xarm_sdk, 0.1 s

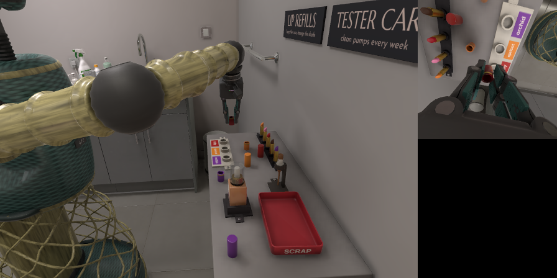R 721 157 143, -1 18 -98, -100 -4 0, 19. Camera 734 -711 473, -11 89 -44, 99 9 -5
arm.set_servo_cartesian([721.1, 157.5, 143.1, 179.8, 10.2, -87.9])
arm.set_gripper_position(147)

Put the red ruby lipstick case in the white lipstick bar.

arm.set_servo_cartesian([702.3, 181.1, 122.9, 179.3, 10.4, -78.5])
arm.set_gripper_position(3)
